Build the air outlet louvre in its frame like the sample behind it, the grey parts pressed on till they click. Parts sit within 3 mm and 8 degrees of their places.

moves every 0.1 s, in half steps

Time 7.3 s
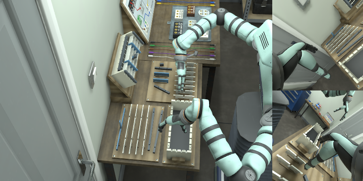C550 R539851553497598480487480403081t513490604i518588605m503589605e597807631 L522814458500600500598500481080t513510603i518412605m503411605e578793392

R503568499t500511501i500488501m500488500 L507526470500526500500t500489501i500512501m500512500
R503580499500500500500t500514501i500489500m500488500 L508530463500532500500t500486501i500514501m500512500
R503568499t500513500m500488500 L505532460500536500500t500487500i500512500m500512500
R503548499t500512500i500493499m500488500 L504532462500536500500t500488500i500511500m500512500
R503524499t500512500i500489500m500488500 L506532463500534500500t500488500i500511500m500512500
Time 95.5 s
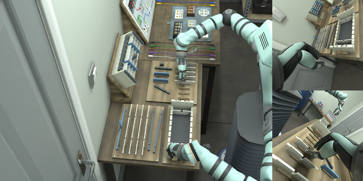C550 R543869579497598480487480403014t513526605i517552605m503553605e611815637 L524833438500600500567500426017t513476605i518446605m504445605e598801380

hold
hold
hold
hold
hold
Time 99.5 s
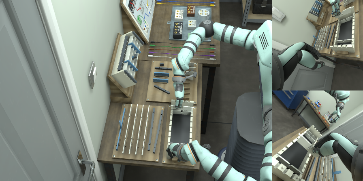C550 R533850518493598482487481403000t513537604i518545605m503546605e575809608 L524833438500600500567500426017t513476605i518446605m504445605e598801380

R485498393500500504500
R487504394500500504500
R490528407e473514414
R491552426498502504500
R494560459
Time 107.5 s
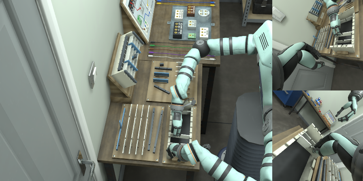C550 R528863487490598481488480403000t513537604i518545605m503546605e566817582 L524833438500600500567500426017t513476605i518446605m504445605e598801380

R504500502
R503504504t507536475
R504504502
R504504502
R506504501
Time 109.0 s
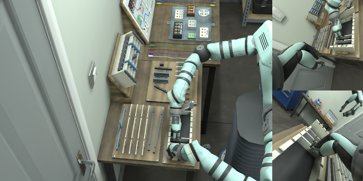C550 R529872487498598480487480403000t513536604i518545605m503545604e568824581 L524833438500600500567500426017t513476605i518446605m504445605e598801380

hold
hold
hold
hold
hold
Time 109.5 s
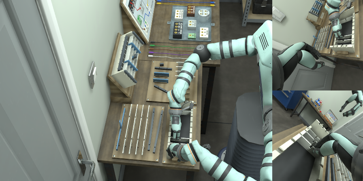C550 R529872487498598480487480403000t513536604i518545605m503545604e568824581 L524833438500600500567500426017t513476605i518446605m504445605e598801380

hold
hold
hold
hold
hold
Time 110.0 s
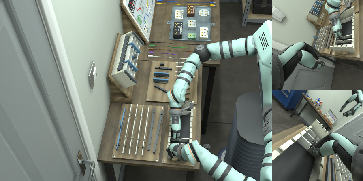C550 R529872487498598480487480403000t513536604i518545605m503545604e568824581 L524833438500600500567500426017t513476605i518446605m504445605e598801380

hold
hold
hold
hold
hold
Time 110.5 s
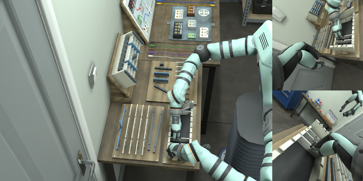C550 R529872487498598480487480403000t513536604i518545605m503545604e568824581 L524833438500600500567500426017t513476605i518446605m504445605e598801380

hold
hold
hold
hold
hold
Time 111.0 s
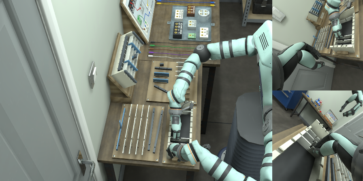C550 R529872487498598480487480403000t513536604i518545605m503545604e568824581 L524833438500600500567500426017t513476605i518446605m504445605e598801380

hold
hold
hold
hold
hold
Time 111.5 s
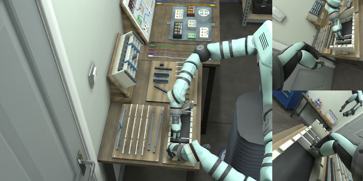C550 R529872487498598480487480403000t513536604i518545605m503545604e568824581 L524833438500600500567500426017t513476605i518446605m504445605e598801380

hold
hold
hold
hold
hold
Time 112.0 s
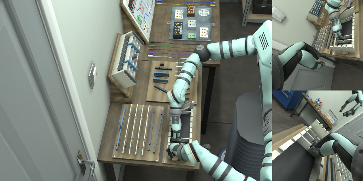C550 R529872487498598480487480403000t513536604i518545605m503545604e568824581 L524833438500600500567500426017t513476605i518446605m504445605e598801380

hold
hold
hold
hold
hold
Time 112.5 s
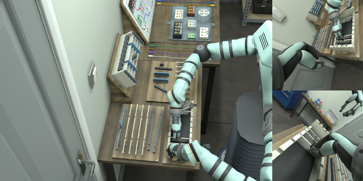C550 R529872487498598480487480403000t513536604i518545605m503545604e568824581 L524833438500600500567500426017t513476605i518446605m504445605e598801380

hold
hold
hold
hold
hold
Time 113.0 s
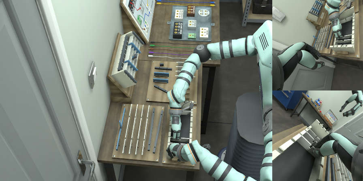C550 R529872487498598480487480403000t513536604i518545605m503545604e568824581 L524833438500600500567500426017t513476605i518446605m504445605e598801380

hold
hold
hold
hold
Rt506536476i497470479m501484490
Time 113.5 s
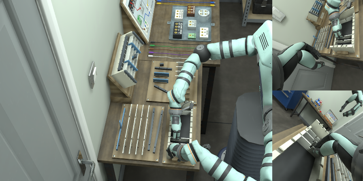C550 R529872487498598480487480403000t513536604i518545605m503545604e568824581 L524833438500600500567500426017t513476605i518446605m504445605e598801380

hold
hold
hold
hold
hold
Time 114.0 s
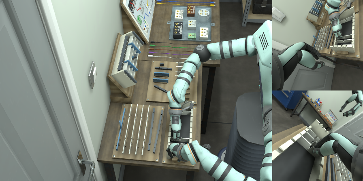C550 R529872487498598480487480403000t513536604i518545605m504545604e568824581 L524833438500600500567500426017t513476605i518446605m504445605e598801380

hold
hold
hold
hold
hold
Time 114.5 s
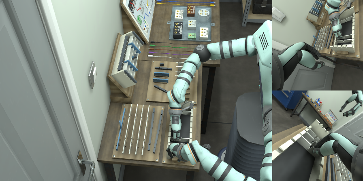C550 R529872487498598480487480403000t513536604i518545605m504545604e568824581 L524833438500600500567500426017t513476605i518446605m504445605e598801380

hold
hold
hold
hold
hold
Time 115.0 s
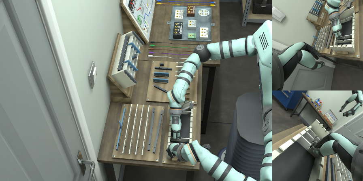C550 R529872487498598480487480403000t513536604i518545605m504545604e568824581 L524833438500600500567500426017t513476605i518446605m504445605e598801380

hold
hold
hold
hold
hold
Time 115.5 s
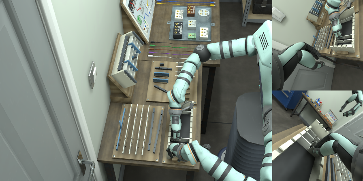C550 R529872487498598480487480403000t513536604i518545605m504545604e568824581 L524833438500600500567500426017t513476605i518446605m504445605e598801380

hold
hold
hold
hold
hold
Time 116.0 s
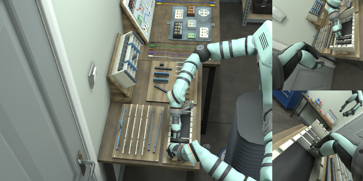C550 R529872487498598480487480403000t513536604i518545605m504545604e568824581 L524833438500600500567500426017t513476605i518446605m504445605e598801380

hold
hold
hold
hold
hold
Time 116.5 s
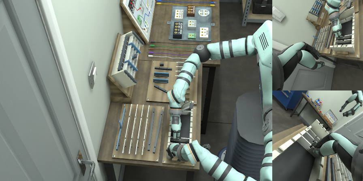C550 R529872487498598480487480403000t513536604i518545605m504545604e568824581 L524833438500600500567500426017t513476605i518446605m504445605e598801380

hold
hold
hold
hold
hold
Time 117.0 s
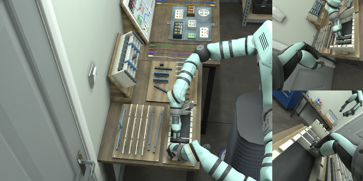C550 R529872487498598480487480403000t513536604i518545605m504545604e568824581 L524833438500600500567500426017t513476605i518446605m504445605e598801380

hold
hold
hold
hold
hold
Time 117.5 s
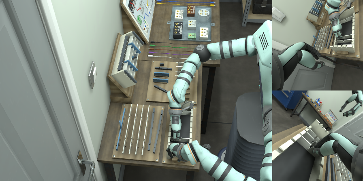C550 R529872487498598480487480403000t513536604i518545605m504545604e568824581 L524833438500600500567500426017t513476605i518446605m504445605e598801380

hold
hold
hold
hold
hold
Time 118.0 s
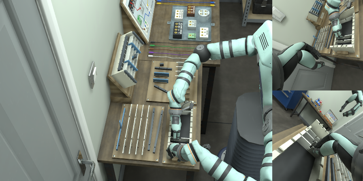C550 R529872487498598480487480403000t513536604i518545605m504545604e568824581 L524833438500600500567500426017t513476605i518446605m504445605e598801380

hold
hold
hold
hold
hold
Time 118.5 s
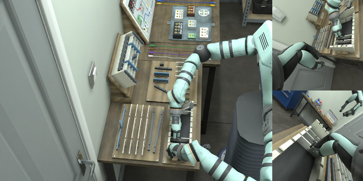C550 R529872487498598480487480403000t513536604i518545605m504545604e568824581 L524833438500600500567500426017t513476605i518446605m504445605e598801380

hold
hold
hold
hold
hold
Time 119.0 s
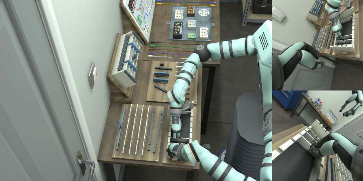C550 R529872487498598480487480403000t513536604i518545605m504545604e568824581 L524833438500600500567500426017t513476605i518446605m504445605e598801380

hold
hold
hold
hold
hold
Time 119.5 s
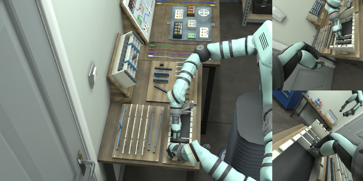C550 R529872487498598480487480403000t513536604i518545605m504545604e568824581 L524833438500600500567500426017t513476605i518446605m504445605e598801380

Rt507536476
hold
hold
hold
hold
